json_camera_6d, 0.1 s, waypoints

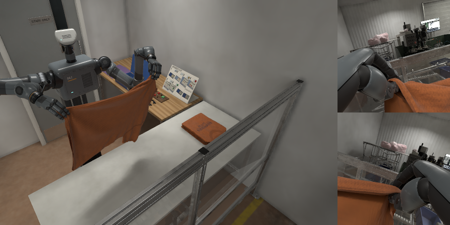R -511 5 1098, 60 65 47, 62 0 -79, 0, tips 18 47 120, 24 58 125, 6 56 124, -13 51 121. L -103 -225 1412, -9 99 -7, -61 0 79, 0, tips 16 -44 121, 24 -56 126, 6 -53 125, -13 -48 121. Base. Camera 2195, 2 -80 -60
{"right": {"position": [-0.511, 0.005, 1.098], "rotation": [0.515, -0.756, 0.404, 0.616, -0.001, -0.787], "gripper": 0.000, "thumb": [0.018, 0.047, 0.120], "index": [0.024, 0.058, 0.125], "middle": [0.006, 0.056, 0.124], "ring": [-0.013, 0.051, 0.121]}, "left": {"position": [-0.103, -0.225, 1.412], "rotation": [-0.786, -0.112, -0.608, -0.612, 0.003, 0.791], "gripper": 0.000, "thumb": [0.016, -0.044, 0.121], "index": [0.024, -0.056, 0.126], "middle": [0.006, -0.053, 0.125], "ring": [-0.013, -0.048, 0.121]}, "base": [0.000, 0.000, 0.000]}

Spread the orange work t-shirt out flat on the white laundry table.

{"right": {"position": [-0.513, 0.005, 1.097], "rotation": [0.513, -0.758, 0.404, 0.616, -0.003, -0.788], "gripper": 0.000, "thumb": [0.021, 0.068, 0.108], "index": [0.023, 0.037, 0.116], "middle": [0.006, 0.046, 0.119], "ring": [-0.013, 0.051, 0.121]}, "left": {"position": [-0.104, -0.225, 1.411], "rotation": [-0.789, -0.107, -0.605, -0.609, 0.003, 0.793], "gripper": 0.000, "thumb": [0.021, -0.069, 0.108], "index": [0.022, -0.033, 0.115], "middle": [0.006, -0.043, 0.120], "ring": [-0.013, -0.047, 0.121]}, "base": [0.031, -0.001, -0.032]}
